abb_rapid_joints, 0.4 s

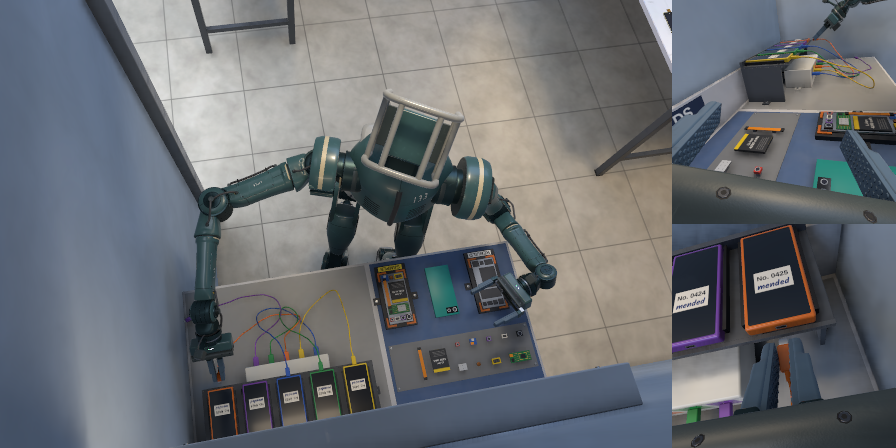R joints 77 65 -79 74 -85 39 -13, 647 -425 988, 73 23 -65, 30 -95 0, 11. L joints -17 25 42 116 115 -83 97, 349 320 1000, 55 -83 -7, -80 -50 -35, 110. Torso joints 390. Base. Camera 690 -162 2515, -33 0 -94, -13 99 5
T_ROB_R: MoveAbsJ [77.3,64.8,-79.3,74.4,-84.6,38.8,-13.4], vmax, fine, tool0;
T_ROB_R: g_MoveTo 11.2;
T_ROB_L: MoveAbsJ [-16.6,25.1,42.4,116.3,115.3,-83.0,96.5], vmax, fine, tool0;
T_ROB_L: g_MoveTo 110.0;
Set_torso [390.4];
Set_base [0.0,0.0,0.0];

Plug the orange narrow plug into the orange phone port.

T_ROB_R: MoveAbsJ [77.6,62.3,-79.1,71.3,-84.4,39.3,-14.3], vmax, fine, tool0;
T_ROB_R: g_MoveTo 0.3;
Set_base [0.1,0.0,0.0];
